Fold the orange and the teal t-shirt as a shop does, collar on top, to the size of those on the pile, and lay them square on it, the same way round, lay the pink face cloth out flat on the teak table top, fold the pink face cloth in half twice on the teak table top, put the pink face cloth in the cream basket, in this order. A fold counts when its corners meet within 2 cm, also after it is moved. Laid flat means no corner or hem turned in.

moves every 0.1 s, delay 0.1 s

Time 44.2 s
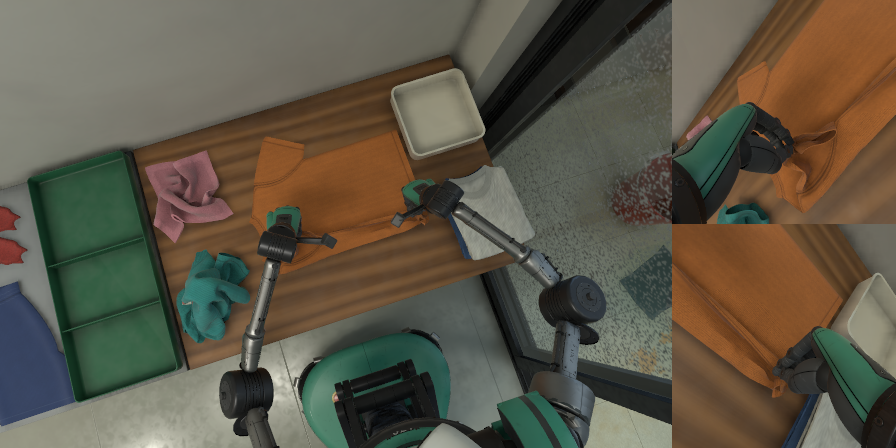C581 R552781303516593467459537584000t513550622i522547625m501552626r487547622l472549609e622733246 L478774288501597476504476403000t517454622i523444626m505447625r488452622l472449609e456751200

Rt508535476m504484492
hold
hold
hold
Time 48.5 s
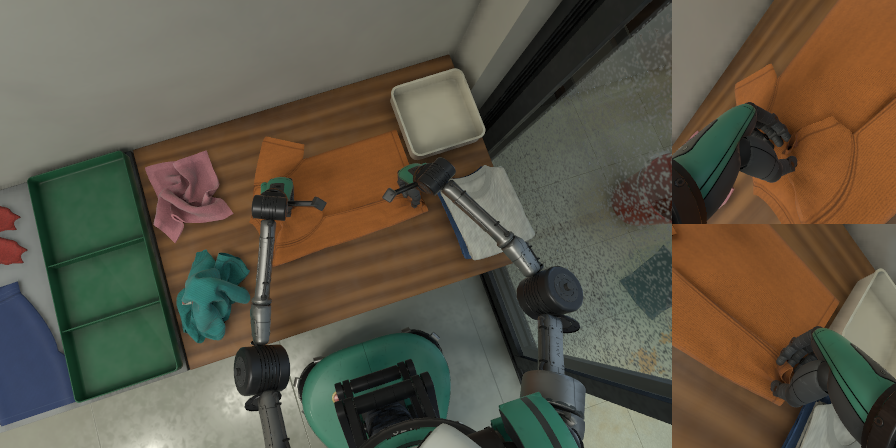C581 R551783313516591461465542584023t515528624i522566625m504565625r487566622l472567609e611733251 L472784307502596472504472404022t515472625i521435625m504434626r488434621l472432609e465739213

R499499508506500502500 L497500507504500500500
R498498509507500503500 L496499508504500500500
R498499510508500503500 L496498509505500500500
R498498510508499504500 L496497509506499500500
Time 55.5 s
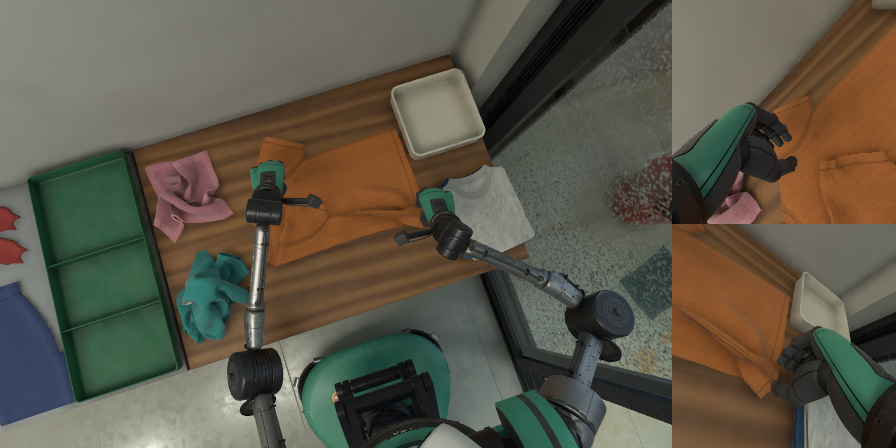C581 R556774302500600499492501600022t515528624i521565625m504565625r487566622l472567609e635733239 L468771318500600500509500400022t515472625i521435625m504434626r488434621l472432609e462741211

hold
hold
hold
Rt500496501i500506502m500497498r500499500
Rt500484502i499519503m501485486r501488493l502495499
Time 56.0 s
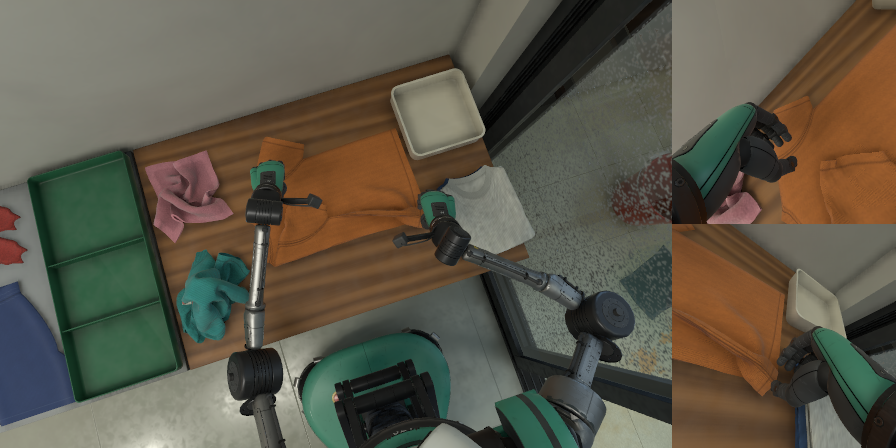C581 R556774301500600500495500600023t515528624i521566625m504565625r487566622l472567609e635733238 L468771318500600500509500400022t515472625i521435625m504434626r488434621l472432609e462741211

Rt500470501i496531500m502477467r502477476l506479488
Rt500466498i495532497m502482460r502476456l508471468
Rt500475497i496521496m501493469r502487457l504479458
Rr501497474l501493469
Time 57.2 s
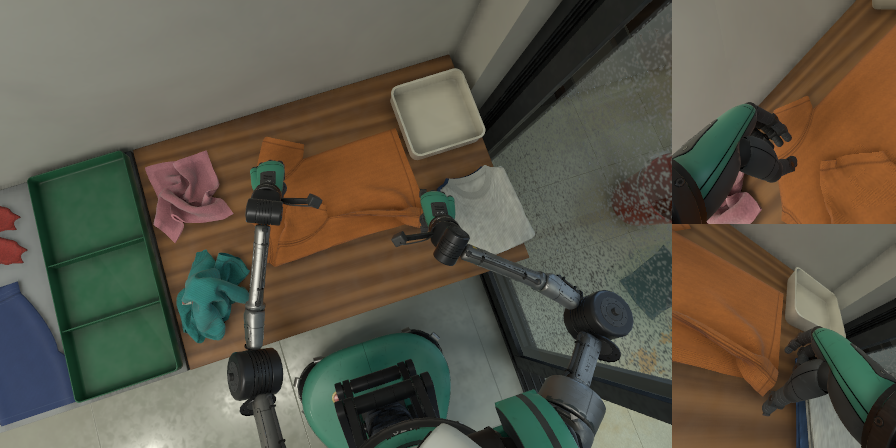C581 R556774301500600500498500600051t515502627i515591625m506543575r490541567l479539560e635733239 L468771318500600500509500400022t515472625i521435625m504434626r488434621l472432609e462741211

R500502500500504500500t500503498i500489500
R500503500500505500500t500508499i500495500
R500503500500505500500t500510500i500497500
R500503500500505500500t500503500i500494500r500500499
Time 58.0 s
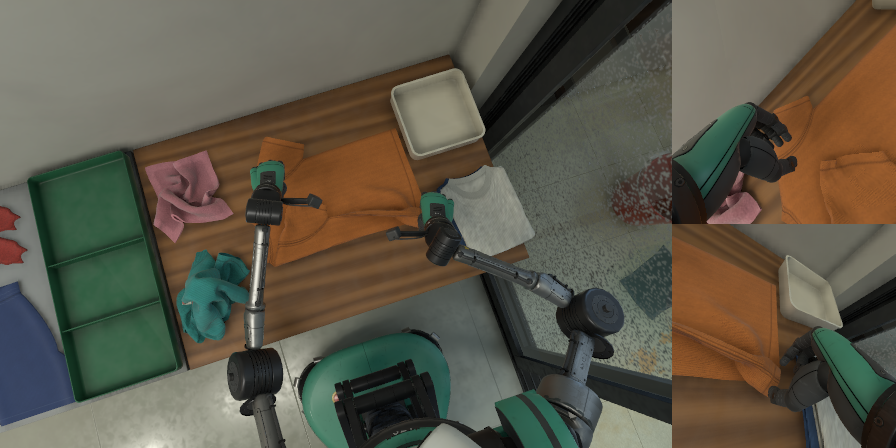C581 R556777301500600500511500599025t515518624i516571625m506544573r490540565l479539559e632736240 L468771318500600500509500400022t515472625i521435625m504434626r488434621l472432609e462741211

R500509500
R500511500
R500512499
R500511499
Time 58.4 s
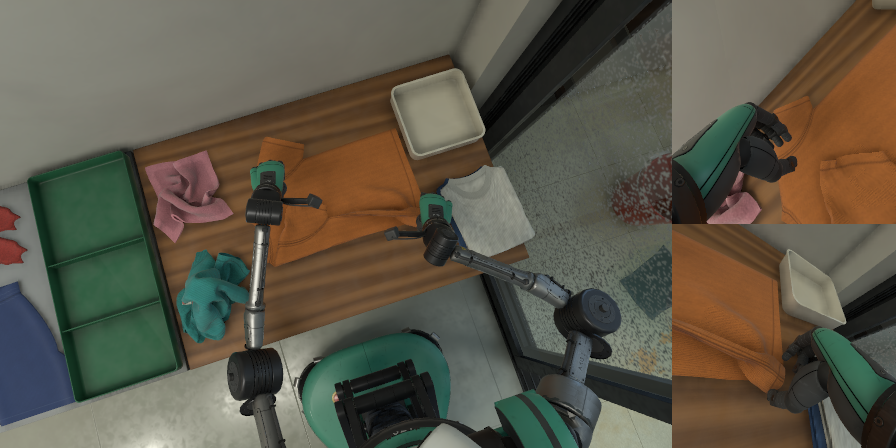C581 R556781301500600500512500599031t515515624i515578625m506543575r490540566l479539560e631737239 L469771318500600500509500400022t515472625i521435625m504434626r488434621l472432609e462741211

R500509500
R500505500
hold
hold
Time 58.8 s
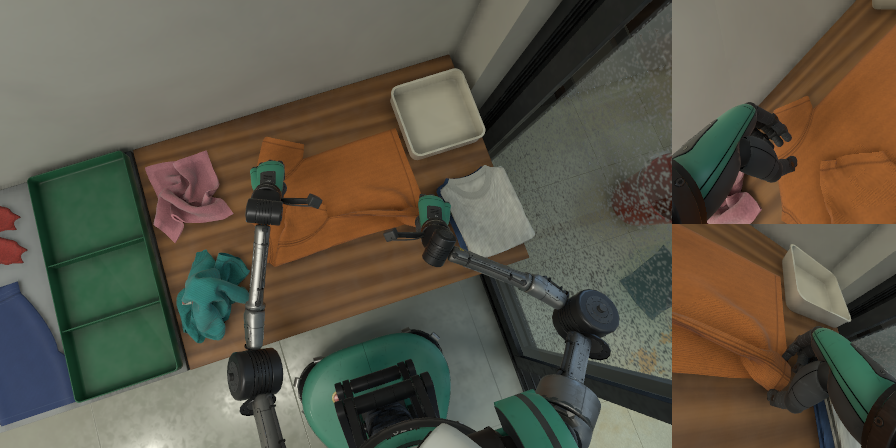C581 R556784301500600500512500599031t515515624i515578625m506543575r490540566l478539560e631738239 L468771318500600500509500400022t515472625i521435625m504434626r488434621l472432609e462741211

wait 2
Rt500504500i500497500
Rt500506500i500495500
Ri500495500
Rt500505500i500495500
Rt500504500i500495500
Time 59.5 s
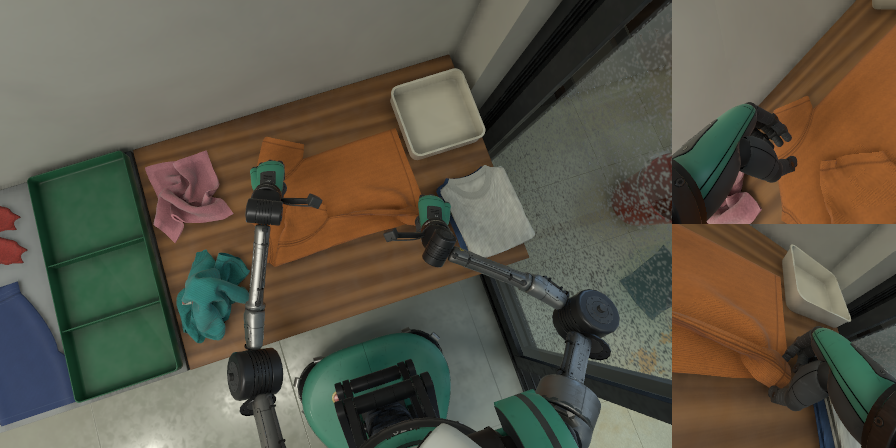C581 R556784301500600500512500599023t515520625i515574625m506543575r490540566l478539560e631738239 L468771318500600500509500400022t515472625i521435625m504434626r488434621l472432609e462741211

Rt500504500i500495500
Rt500504500i500495500
Rt500505500i500495500
Rt500505500i500495500
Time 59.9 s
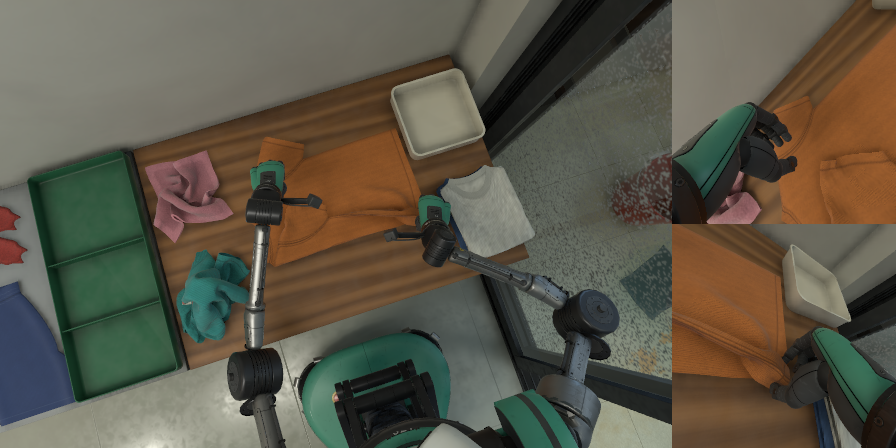C581 R556784301500600500512500599016t515525625i515568625m506543575r490540566l478539560e631738239 L468771318500600500509500400022t515472625i521435625m504434626r488434621l472432609e462741211

Rt500505500i500495500
Rt500505500i500495500
Rt500505500i500495500
Rt500505500i501494500
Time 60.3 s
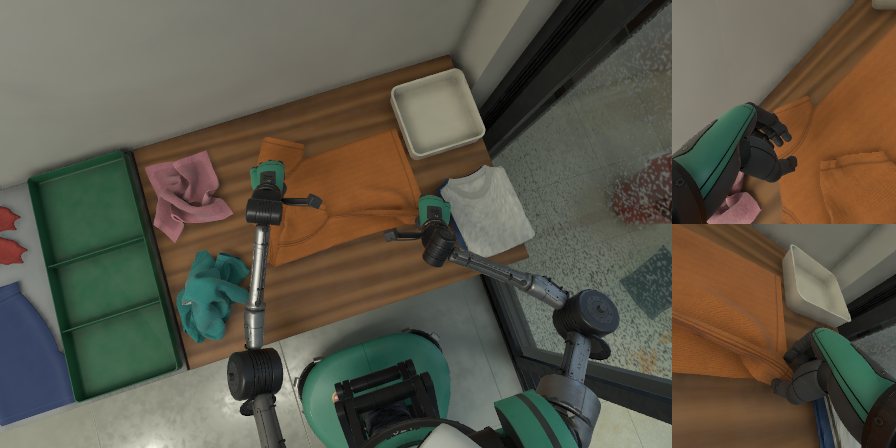C581 R556784301500600500512500599006t515531625i515562626m506543575r490540566l478539560e631738239 L468771318500600500509500400022t515472625i521435625m504434626r488434621l472432609e462741211

Rt500505500i501494500
Rt500505500i501494500
Rt499505500i500494500
Rt499506499i500494499
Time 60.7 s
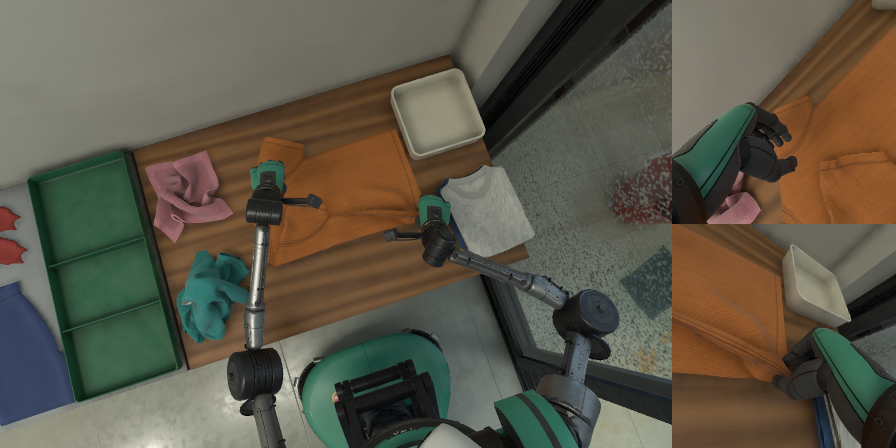C581 R556784301500600500512500599000t515537625i516556626m506543575r490540566l478539560e631738239 L468771318500600500509500400022t515472625i521435625m504434626r488434621l472432609e462741211

Rt500506499i501493498
Rt500507499i501492498
Rt501505499i501495499
Rt501510497i502489497m500500498r500500498l500500499
Rt502516494i503483494m500500497r500500497l501500497
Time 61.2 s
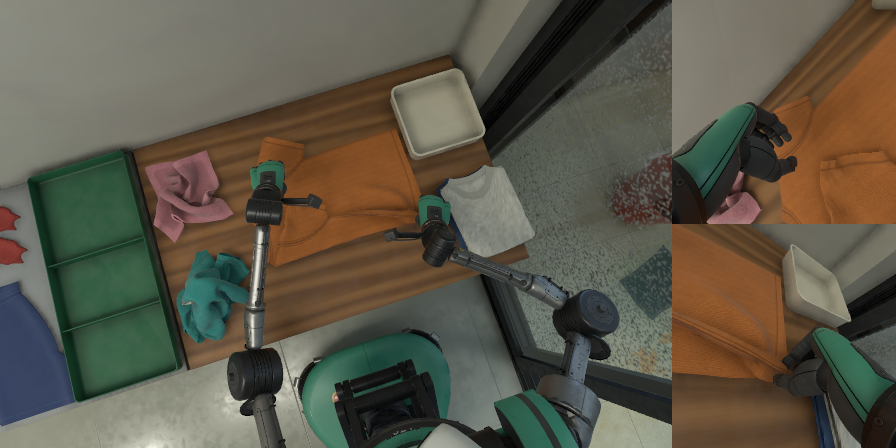C581 R556784301500600500512500599000t515538625i516555626m506543575r490540566l478539560e631738239 L468771318500600500509500400022t515472625i521435625m504434626r488434621l472432609e462741211

Rt502518493i503482493m500500497
Ri503482493m500500497r500500497l501501497
Rm500500497r500500497
Rm500500497r500500497l500500498
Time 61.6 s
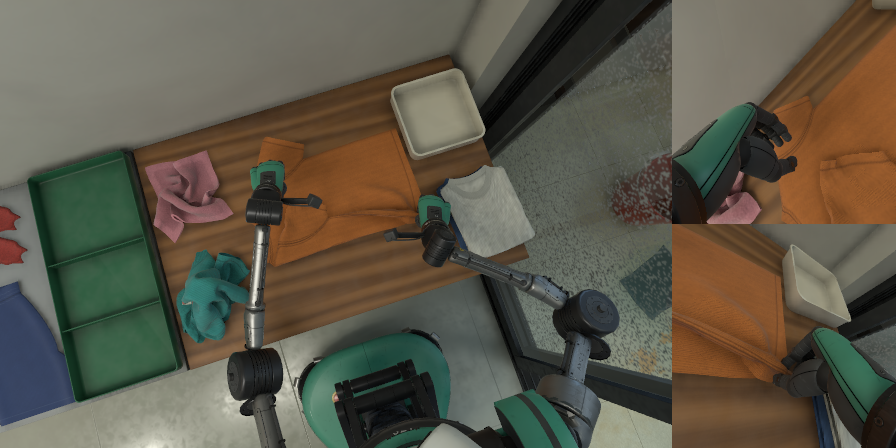C581 R556784301500600500512500599000t515538625i517553626m506543571r490540563l479540556e631738239 L468771318500600500509500400022t515472625i521435625m504434626r488434621l472432609e462741211

Rm500500497r500500497l500500498
Rm500500497l500500498
R501497500499499500500m500500497r500501497l500501498
R501493501498497500500m500500497l500501498
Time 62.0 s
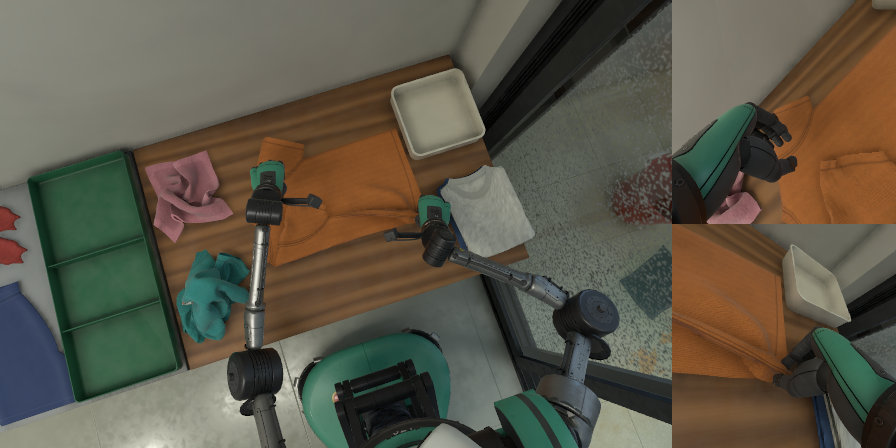C581 R556784301500600500512500599000t515538625i517553626m506543567r490540559l479540554e631738239 L468771318500600500509500400022t515472625i521435625m504434626r488434621l472432609e462741211

R501489503496494500500m500500497l500501498
R501487504495491500500m500501498r499501498
R501488506493490500500l500501499
R501492508492489500500m500501499
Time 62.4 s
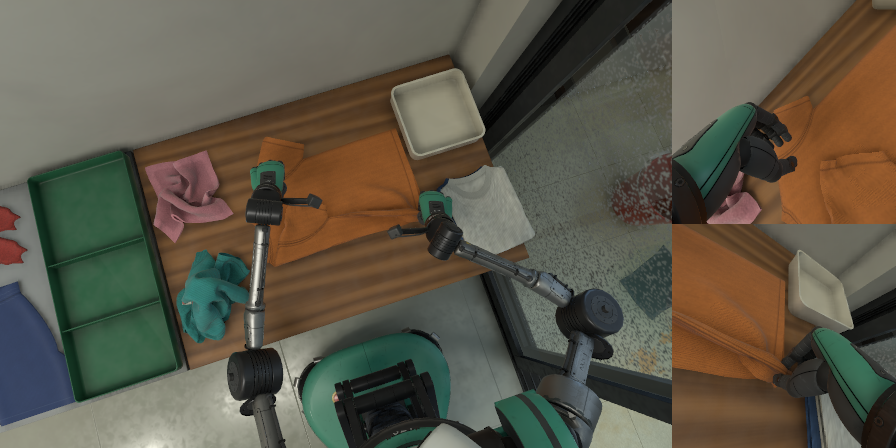C581 R557780302500600494503506600000t515538625i517553626m506544563r490542557l478541551e632736239 L468771318500600500509500400022t515472625i521435625m504434626r488434621l472432609e462741211

R500497511490489500500r500502499
R499500516488490499500e487494512
R497501519487491499500
R495502519487492499500
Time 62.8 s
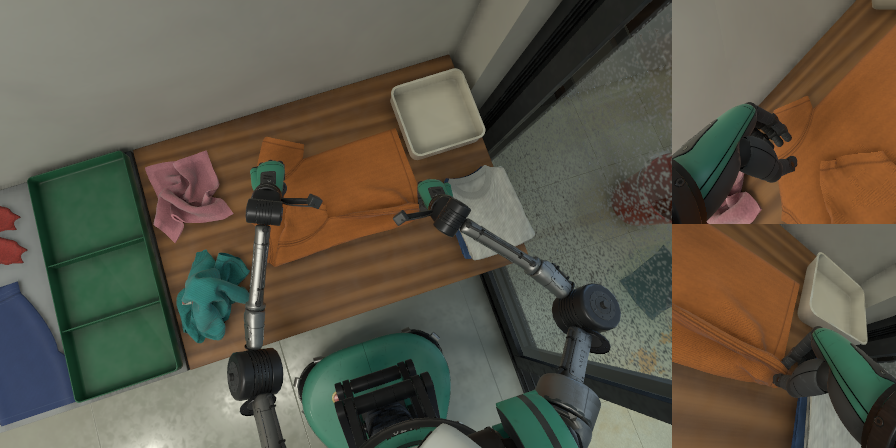C581 R557779307503598480489520597000t515538625i517553626m506545563r490543556l478542551e629734242 L469771318500600500509500400022t515472625i521435625m504434626r488434621l472432609e462741211

R495505516488493498500
R496508513489493498500
R496509510491494498500
R497509508493496498500
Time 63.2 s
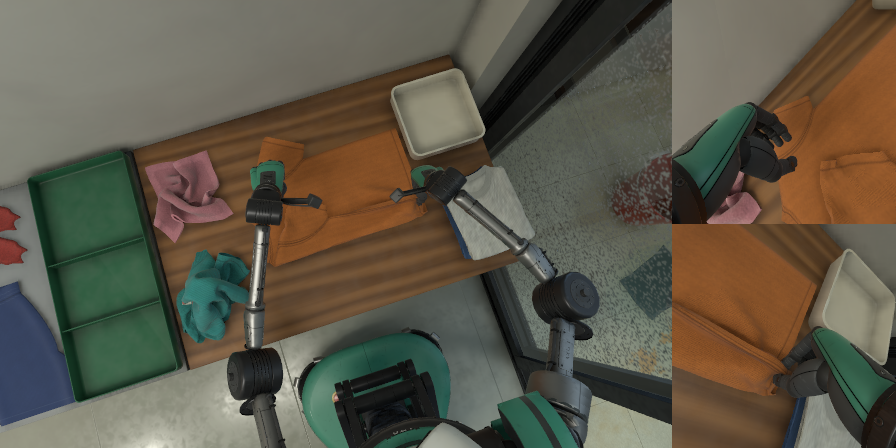C581 R555781313508593464480537591000t515538625i517553626m506545563r490543556l478542551e619733248 L468771318500600500509500400022t515472625i521435625m504434626r488434621l472432609e462741211

R498507506495497499500
hold
hold
hold
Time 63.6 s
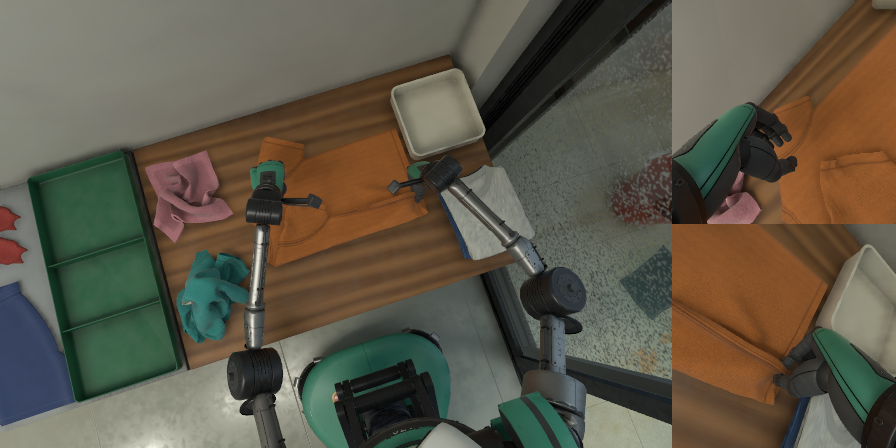C581 R554784315511590459477543588000t515538625i517553626m506545563r490543556l478542551e613733250 L468771318500600500509500400022t515472625i521435625m504434626r488434621l472432609e462741211

hold
hold
R499499501t501518494
R499498502t501512496i502489496m500500502r500499502l500499501
R499498503t500500499i500502499m500499507r500498505l501499503
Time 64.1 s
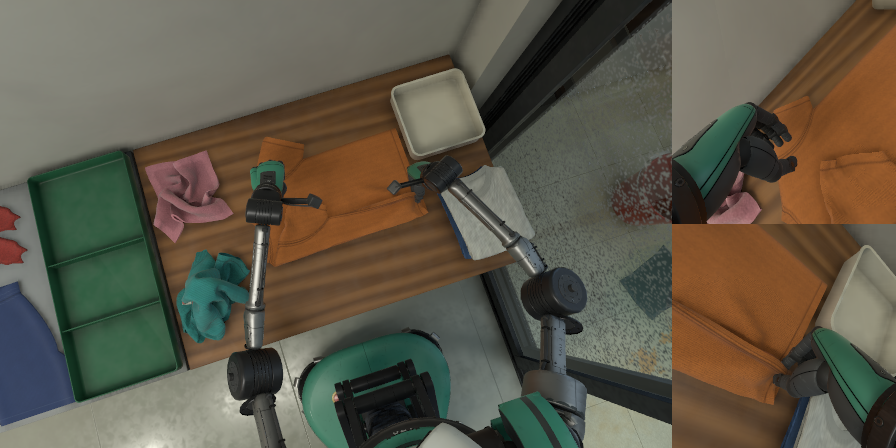C581 R554783315510591459477542588000t515538625i517553626m506545563r490543556l478542551e613733250 L468771318500600500509500400022t515472625i521435625m504434626r488434621l472432609e462741211

R499498503t499492499i498510499m500499507r500496507l501498507
R499498503t500490499i498511499m500500506r500498507l500499504
R499498503t500491500i498510500m500501504
R499498503t500496500i499504500m500500502r500501503l500500502
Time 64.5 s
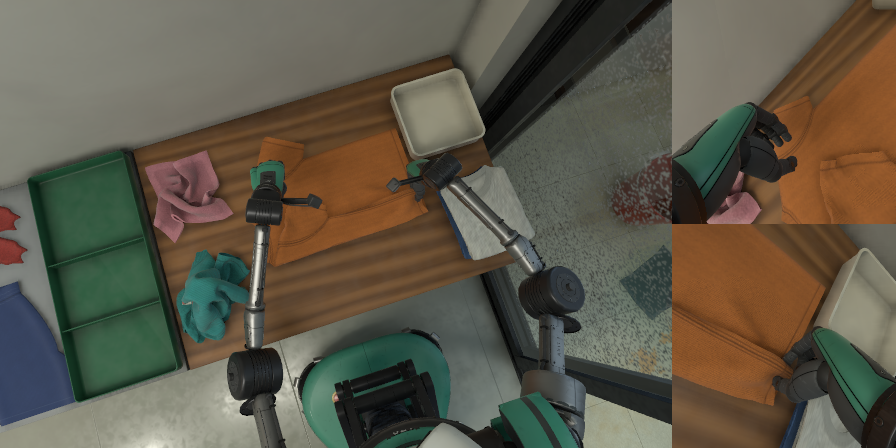C581 R554783316510591459477542588005t515533624i516561625m506544570r490540563l479540557e612732251 L468771318500600500509500400022t515472625i521435625m504434626r488434621l472432609e462741211

R499498503m500500502r500500502
hold
Rm500500502
Rt500501500l500499501
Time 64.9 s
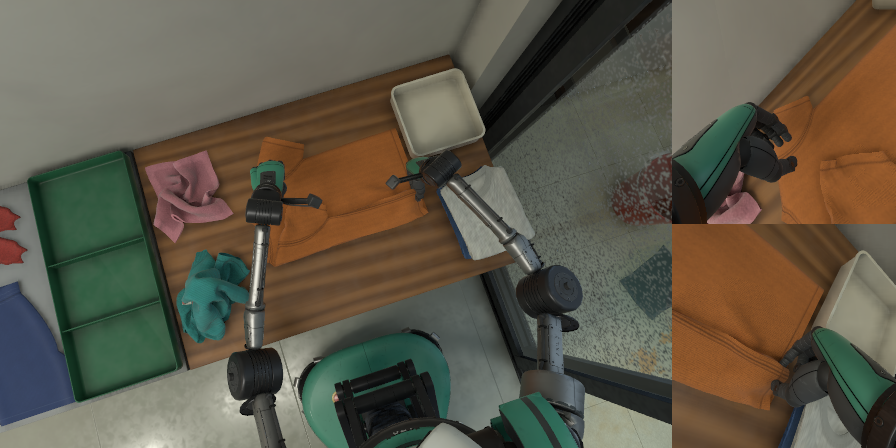C581 R554782317510591459477542588011t515529624i515565625m506544573r490540566l478540558e611732251 L468771318500600500509500400022t515472625i521435625m504434626r488434621l472432609e462741211

hold
R500500500
R499500501501500500500l501500500
R499499502503499501500
R498498504505498501500
R498497505506497502500
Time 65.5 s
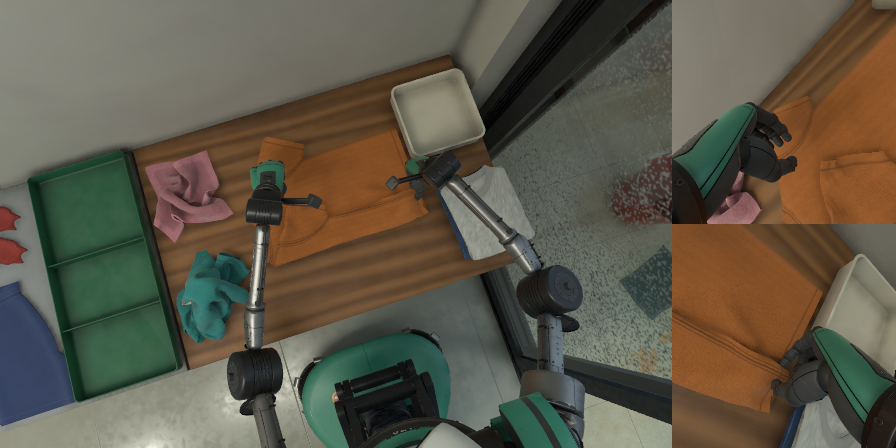C581 R553782318510592462476540589010t515530624i515565625m506544574r490540566l479539559e611732251 L468771318500600500509500400022t515472625i521435625m504434626r488434621l472432609e462741211

R496496505508496503500
R496495506510494504500
R494490505512491505500
R492483504513489506500
